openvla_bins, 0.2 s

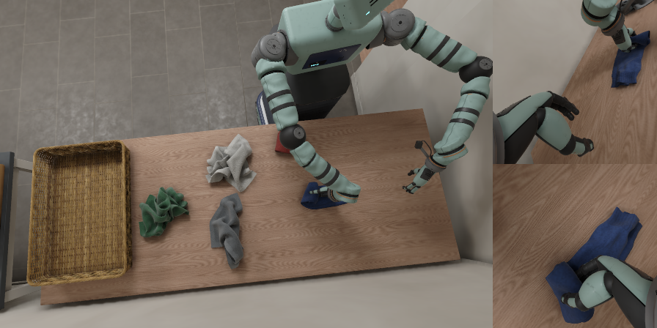R 287 124 1147, -79 11 60, 61 16 77, 14, tips 13 25 105, 18 52 106, 3 52 105. L 632 66 1045, 1 19 98, 38 -91 17, 45, tips 12 -10 105, 18 -68 105, 3 -68 105. Base. Camera 1186, -1 -20 -98

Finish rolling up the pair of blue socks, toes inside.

130 127 127 128 149 123 57 129 127 128 128 130 128 129 130 127 128 128 128 128 128 128 143 128 128 128 128 128 128 128 128 128 128 128 128
